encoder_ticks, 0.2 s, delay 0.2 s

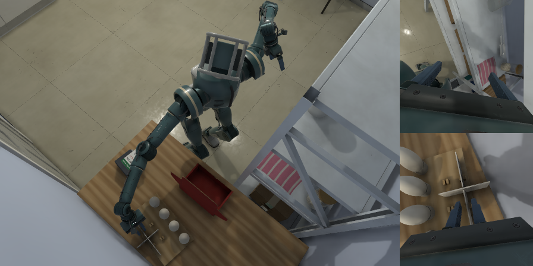R joints 46 73 -20 31 87 -75 -57, 421 -754 79, 52 5 -85, 8 -100 -1, 24. L joints 56 133 25 135 146 -100 117, 155 283 403, 51 19 -84, 84 -31 44, 110. Torso joints 371. Base. Camera 624 -672 1671, -27 28 -92, 59 81 7
2571,2876,1818,2401,3039,1189,1398,24,2683,3556,2328,3579,3713,908,3378,110,371,0,0,2048

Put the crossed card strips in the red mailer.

2653,2821,1792,2306,2989,1204,1343,24,2683,3556,2328,3579,3713,908,3378,110,371,0,0,2048
